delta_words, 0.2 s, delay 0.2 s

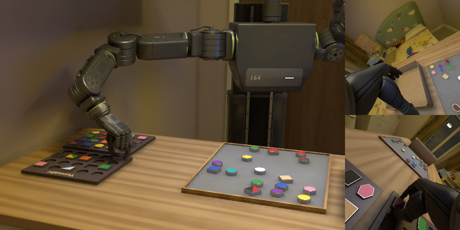R -143 390 1195, 0 100 0, 94 0 -35, 14, tips 13 20 104, 13 57 105, 6 37 56, -8 35 50, -18 34 46. L 422 42 1145, 0 100 0, -5 0 100, 81, tips 13 10 103, 18 -89 104, 3 -90 105, -11 -90 102, -24 -88 86. Base. Camera 415, 0 23 97, 100 -1 0

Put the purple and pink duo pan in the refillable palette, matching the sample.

R down 2 tipaway 0 close 14t500503500i500498500m500500500r500499500l500499500 L right 0
